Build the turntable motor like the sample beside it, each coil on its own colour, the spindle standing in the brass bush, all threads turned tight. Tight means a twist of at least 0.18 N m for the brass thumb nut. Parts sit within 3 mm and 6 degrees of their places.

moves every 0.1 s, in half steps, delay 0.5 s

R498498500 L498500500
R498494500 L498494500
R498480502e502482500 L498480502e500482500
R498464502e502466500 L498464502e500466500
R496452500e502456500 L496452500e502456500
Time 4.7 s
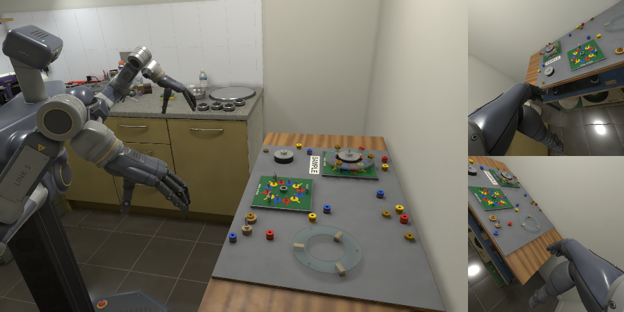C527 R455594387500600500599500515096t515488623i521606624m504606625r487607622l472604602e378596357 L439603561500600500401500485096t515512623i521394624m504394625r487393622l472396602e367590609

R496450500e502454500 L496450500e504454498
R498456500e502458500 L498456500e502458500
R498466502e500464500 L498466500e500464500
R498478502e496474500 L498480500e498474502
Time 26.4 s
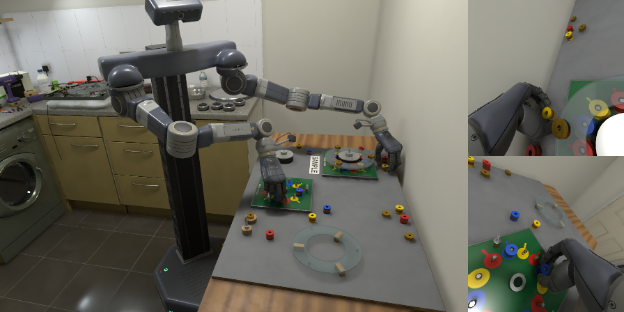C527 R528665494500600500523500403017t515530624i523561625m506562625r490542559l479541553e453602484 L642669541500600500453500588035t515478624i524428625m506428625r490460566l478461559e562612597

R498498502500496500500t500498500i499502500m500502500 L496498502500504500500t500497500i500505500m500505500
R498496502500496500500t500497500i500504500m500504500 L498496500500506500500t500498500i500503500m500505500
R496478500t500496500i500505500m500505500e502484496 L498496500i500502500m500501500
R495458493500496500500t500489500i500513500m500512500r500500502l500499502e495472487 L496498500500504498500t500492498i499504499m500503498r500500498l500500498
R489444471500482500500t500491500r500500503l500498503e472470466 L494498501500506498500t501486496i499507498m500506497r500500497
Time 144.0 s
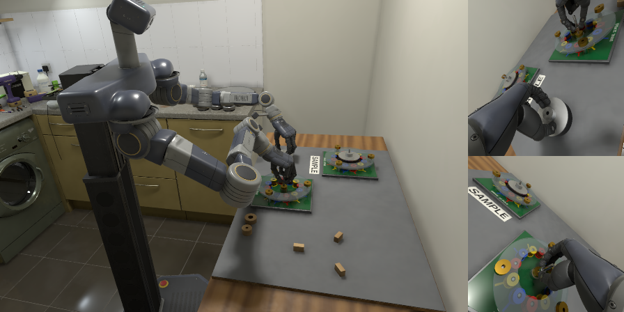C527 R535657507505600500599495484007t515535624i524557624m506557625r490543556l478542551e496614433 L545663576500600500434500575037t515479624i524427625m506427625r490460566l479461559e456611621

R498512498
hold
R498502498
hold
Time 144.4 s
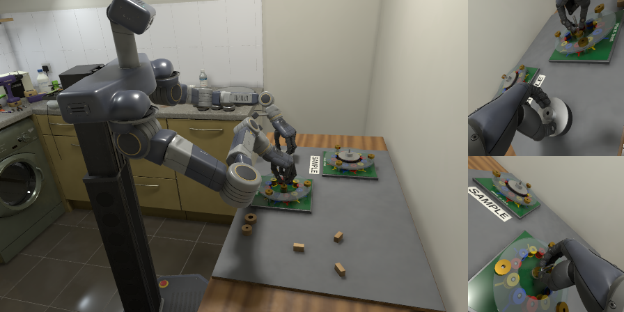C527 R536658507505600500599495484007t515535624i524557624m506557625r490543556l478542551e496615433 L545662576500600500434500575037t515479624i524427625m506427625r490460566l479461559e456611621

hold
hold
R498500498500498502500t500508498i499499500m500495498 Lt500496500i500503500m500503500
R496500498500496502500t500503499i500499500m500498499 Lt500489500i500511500m500511500
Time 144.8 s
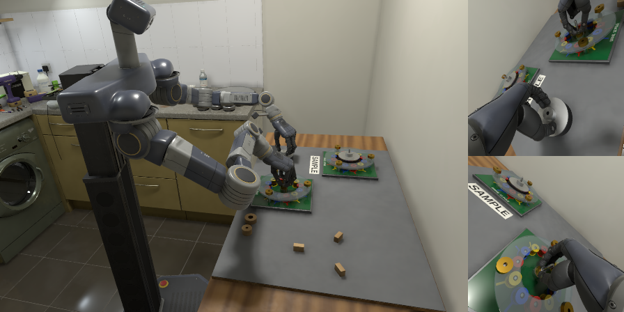C527 R536660507505600500599495484007t515535624i524557624m506557625r490543556l478542551e495616433 L545662576500600500434500575037t515479624i524427625m506427625r490460566l479461559e456611621

R498500498500496500500t500499500i500501500m500501500 Lt500489500m500511500
R498500498500496500500t500498500i500502500m500502500 Lt500489500i500511500m500511500
R498500498500496500500t500497500i500504500m500504500 Lt500498499i499499500m500499499r500500499
R498496498502496500500t500496500i500504500m500505500 Lt502483494i498505497m500505496r500500497l500500498
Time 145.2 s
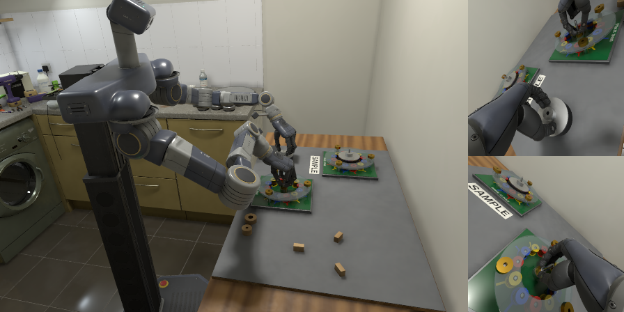C527 R536661507505600500599495485007t515535624i524557625m506557625r490543556l478542551e496616433 L545662576500600500434500575036t515479624i524427625m506427625r490460566l479461559e456611621

R498478498t500493500i500506500m500510500r500498503l501498502 Lt504469486i497512495m500512493l500500497
R498456498500498498500t500495500i500506500m500507500r500498506l500499503 Lt504464483i498517493m499516492r500500497
R497442496r500500505l501498506e512472497 Lr500500497l501500497
R498436486500496500500r500500503l500499503e512466487 Lt504465484i498520493m499519492r500500497
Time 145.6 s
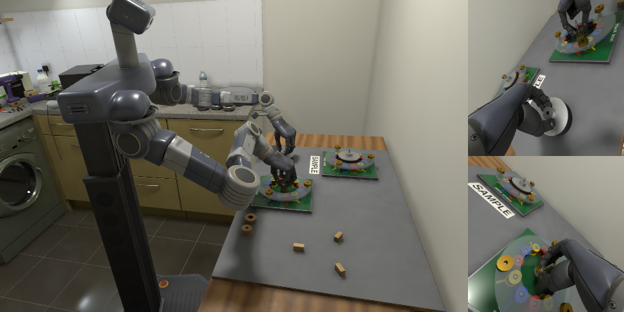C527 R535661507505600499599495488011t515533624i524559625m506559625r490543556l478542551e495616432 L545662576500600500434501575021t515473625i524436626m506436626r490460566l479461559e456611621

R500442452500486502500r500500502l501498503e492472447 Lr500500497l501499498
R500454413500474502500r500500502l501499503e464482401 Lr500500497l500500498
R501468389500464504500r500500502e436490375
R500482381500460504500r500500502l500500502e416494375 L498494496m500517492r500499497l500500498
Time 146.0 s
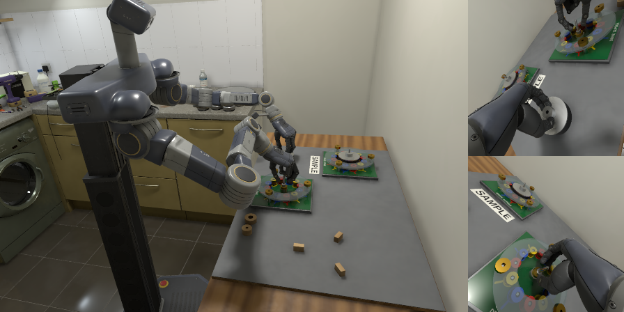C527 R535654507505600500599495490024t515527624i524565625m506568625r490541560l478541553e496614431 L545663576500600500434500575018t515469623i524435625m506436624r490460563l479461557e456611621

R498492381500460502500e403496388 L499474494
R498498381500460502500r500499501e395500405 L497450490
R500500383500460504500r500499501e400498426 L493430475r499499499l500499499
R501504391498464502500e414494445 L491418457
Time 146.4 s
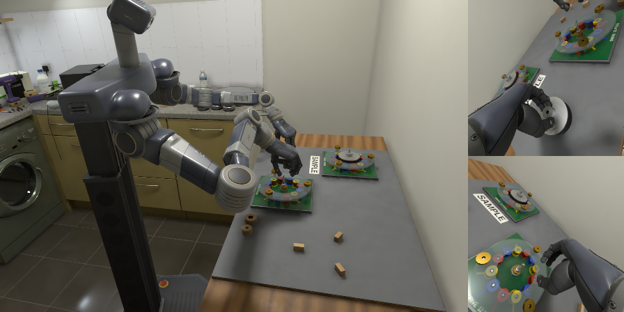C527 R536642491503600500600497508026t515526624i524567625m506568625r490541564l479539558e489608412 L545663576500600500434500575018t515469624i525436625m505437624r490460559l479461553e456611621

R500506415498472500500 L491420441
R499506443498482502500 L488434430r500498499l500499499e533458496
R499502472500492502500 L487450422e535462492
L488458416500500500500
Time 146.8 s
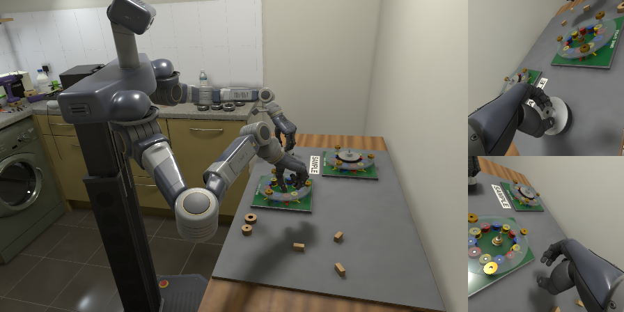C527 R536642465501600501593499538026t515526624i524567625m506568625r490541565l479539559e467607391 L545654573500600500434500575018t515469624i525436625m506436625r490459557l479460552e457607622

L486468414
R496500502 L484474412
L485480408e548480472
L485488406e550480466
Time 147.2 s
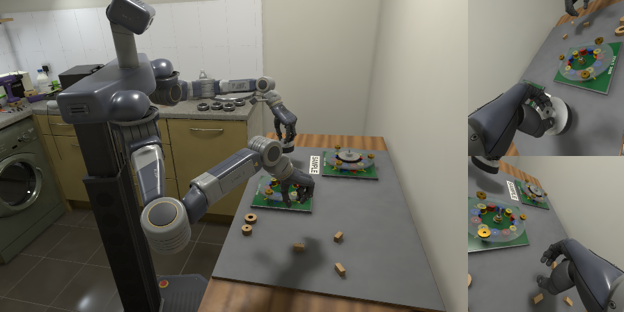C527 R536643452500600501586500551026t515526624i524567625m506568625r490540566l479539559e458607386 L543640558500600500434500575018t515469624i525436625m506436625r490458556l478459551e463598622

L485496408e551488460
L485502410e552492454
L485508410e550492452
L484514413e546496449
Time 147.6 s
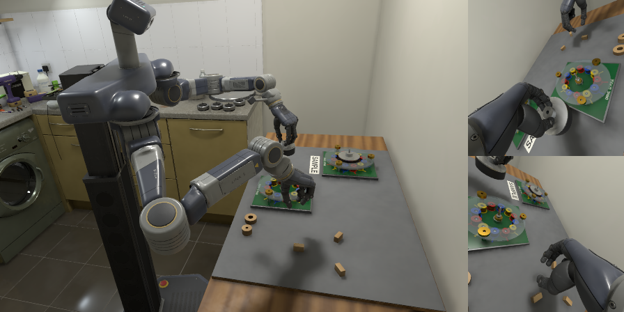C527 R536643452500600500586500551026t515526624i524567625m506568625r490540566l479539559e457607386 L540635538500600500434500575018t515469624i525436625m506436625r490457556l478459551e473594617

L486518432
L490516452
L495508477
hold
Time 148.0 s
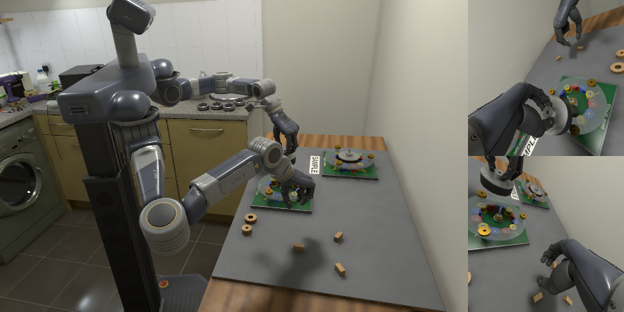C527 R536643452500600500586500551026t515526624i524567625m506568625r490540566l479539559e457607386 L538636520500600500434500575018t515469624i525436625m506436625r490457556l478459551e481592610

hold
hold
hold
hold
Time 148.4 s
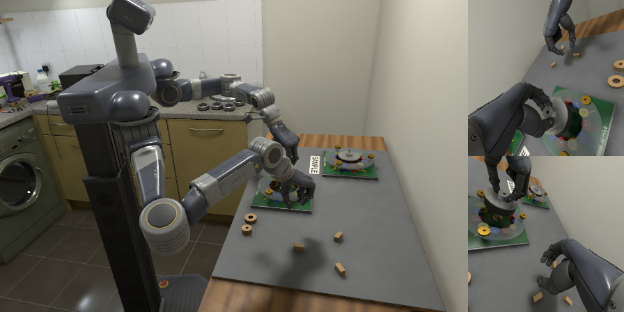C527 R536643451500600501586500551026t515526624i524567625m506568625r490540566l479539559e457607386 L535640506500600500434500575018t515469624i525436625m506436625r490457556l478459551e490593599

hold
hold
hold
R498498504 L498496504
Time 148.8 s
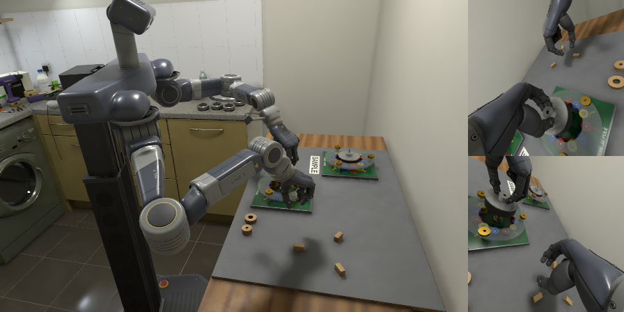C527 R536643452500600500586500551026t515526624i524567625m506568625r490540566l479539559e457607386 L536640506500600500434500575018t515469624i525436625m506436625r490457556l478459551e490593600

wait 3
L496506503
L495518505i495520492
L495528505
L498532502
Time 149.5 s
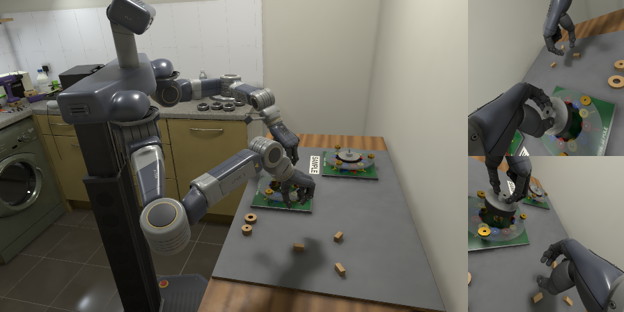C527 R536643452500600501586500551026t515526624i524567625m506568625r490540566l479539559e458607386 L536640507500600500434500575018t515469624i525436625m506436625r490457556l478459551e490593600

L498526500e498512500
L496518502e500504498
L496508502
R496498502
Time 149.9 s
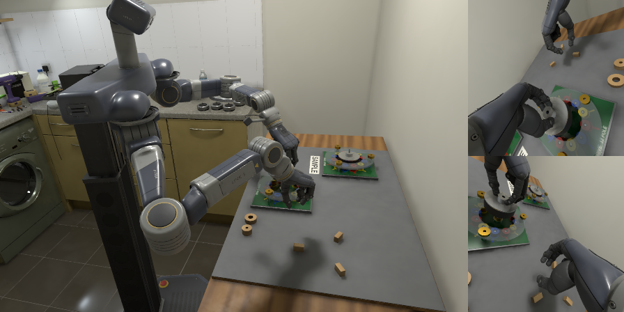C527 R536643452500600500586500551026t515526624i524567625m506568625r490540566l479539559e458607386 L535644507500600500434500575018t515469624i524436625m506436625r490457556l478459551e489596600

hold
hold
L498510500
L498526500
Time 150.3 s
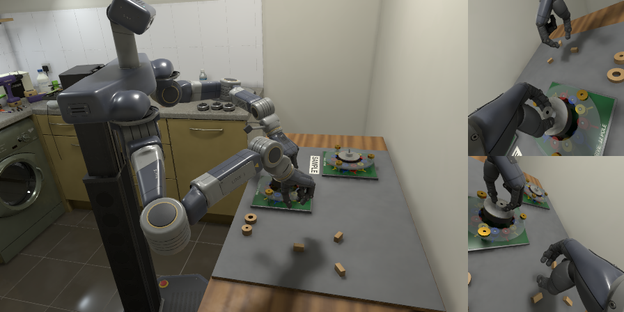C527 R536643452500600500586500551026t515526624i524567625m506568625r490540566l479539559e458607386 L535650508500600500434500575018t515469624i522436625m506437625r490457556l478459551e488598600

L498530502
L498524502
L498512502
hold
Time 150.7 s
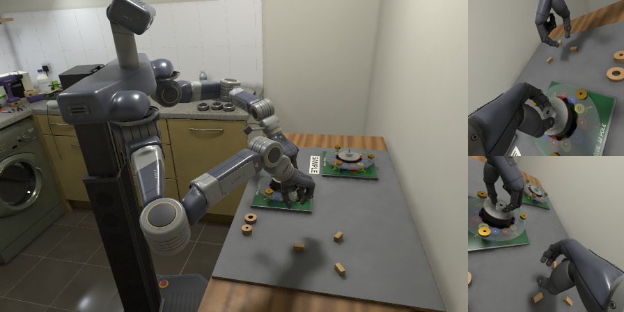C527 R536643452500600500586500551026t515526624i524567625m506568625r490540566l479539559e458607386 L535650508500600500434500575018t515469624i522436625m506437625r490457556l478459551e488598600

hold
hold
R492500515498480500500t500496500i500505500m500504500 L496502502500498500500t501481494i499511497m500508497
R486500531498460500500 L496502502500496500500t500499500i500501500m500500501
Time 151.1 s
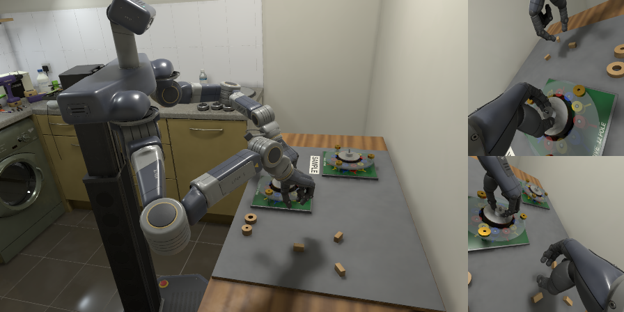C527 R536643452500600500586500551026t515526624i524567625m506568625r490540566l479539559e458607386 L535657508500600500434500575018t516469624i522436625m506437625r490457556l478459551e488602600

R483500540500446500500 L498500502500496500500t500501500i500498500m500498500
R480500548500438500500 L498502502500496500500t500502500i500497500m500497500
R480502552500434500500e538502519 L498502502500496500500t500503499i500496499m500496499
R478504552500434500500e544500523 L498496502500496500500t500509500i500492500m500492500r500501502l500501501
